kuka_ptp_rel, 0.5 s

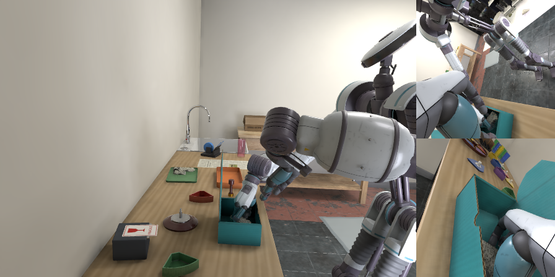R joints 47 22 -51 106 30 -72 0, 632 67 15, 14 -11 -98, 59 81 0, 29, tips 24 24 134, 25 91 135, 9 56 79. L joints 81 71 -62 92 129 -93 -124, 604 400 281, 31 -35 -88, 74 67 -1, 24, tips 21 -27 153, 22 -89 155, 9 -54 93. Torso joints 538. Base. Camera 829 1202 598, -5 -98 -20, -100 4 3

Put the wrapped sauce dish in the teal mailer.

R: PTP_REL {A1 0.14, A2 -0.01, A3 0.07, A4 0.15, A5 0.10, A6 -0.24, A7 0.04}
R: GRIP(32.0)
R: SET_thumb({thumb_x -0.1, thumb_y -10.6, thumb_z 6.1})
R: SET_index({index_x -1.1, index_y 10.1, index_z 3.1})
R: SET_middle({middle_x 0.0, middle_y 0.0, middle_z 1.7})
L: GRIP(24.1)
